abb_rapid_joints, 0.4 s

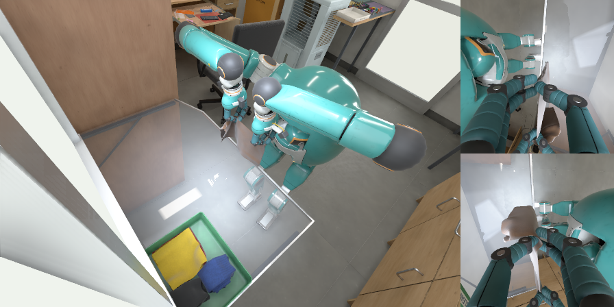R joints 129 73 -69 121 133 -99 -93, 327 -143 1024, -27 1 -96, -96 8 27, 0, tips 0 -6 146, 12 6 148, -12 4 147. L joints 149 47 -90 104 -41 86 78, 336 -3 1028, -28 2 -96, 96 -8 -28, 0, tips 0 5 142, 12 -8 145, -12 -7 145. Torso joints 381. Base. Camera 814 227 1574, -50 -38 -78, -71 69 12
T_ROB_R: MoveAbsJ [128.5,72.6,-69.2,121.4,132.8,-98.6,-92.9], vmax, fine, tool0;
T_ROB_R: g_MoveTo 0.0;
T_ROB_R: Set_thumb [0.0,-5.9,146.2];
T_ROB_R: Set_index [11.5,5.6,147.5];
T_ROB_R: Set_middle [-11.5,4.3,147.0];
T_ROB_L: MoveAbsJ [148.7,46.8,-90.2,104.3,-40.7,85.8,78.3], vmax, fine, tool0;
T_ROB_L: g_MoveTo 0.0;
T_ROB_L: Set_thumb [0.0,4.7,141.7];
T_ROB_L: Set_index [11.5,-8.1,145.1];
T_ROB_L: Set_middle [-11.5,-6.8,144.7];
Set_torso [380.7];
Set_base [0.0,0.0,0.0];

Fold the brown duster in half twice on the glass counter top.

T_ROB_R: MoveAbsJ [128.4,72.6,-69.2,121.2,132.9,-98.7,-93.2], vmax, fine, tool0;
T_ROB_R: Set_thumb [0.0,18.8,131.4];
T_ROB_R: Set_index [11.5,-15.2,136.8];
T_ROB_R: Set_middle [-11.5,-15.2,136.5];
T_ROB_L: MoveAbsJ [148.5,46.8,-90.3,104.1,-40.8,85.9,78.2], vmax, fine, tool0;
T_ROB_L: Set_thumb [0.0,-8.9,134.4];
T_ROB_L: Set_index [11.5,6.8,137.9];
T_ROB_L: Set_middle [-11.5,6.1,138.5];
